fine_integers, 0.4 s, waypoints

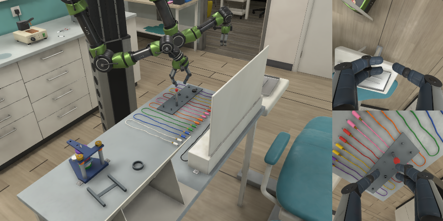R 371 193 150, 0 -1 -100, -37 -93 1, 33, tips 0 -26 145, 12 25 147, -12 25 146. L 163 709 181, 0 0 -100, -60 80 0, 17, tips 0 18 130, 12 -17 131, -12 -16 130. Base. Camera 1532 -634 909, -71 44 -55, 55 84 -3
37117,19311,14973,30760,-5856,57,3314,0,-2553,14544,1152,2482,14699,-1152,2459,14644,16268,70947,18070,-9898,29799,-71,1723,0,1783,12969,1151,-1707,13129,-1152,-1593,13021,0,0,0

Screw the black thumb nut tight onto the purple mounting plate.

32476,32042,10267,31069,-4473,73,3327,0,-2491,14483,1151,2473,14704,-1151,2437,14572,16257,70937,18072,-9896,29797,-81,1709,0,1727,12970,1152,-1756,13125,-1152,-1603,13015,-2,-5,0
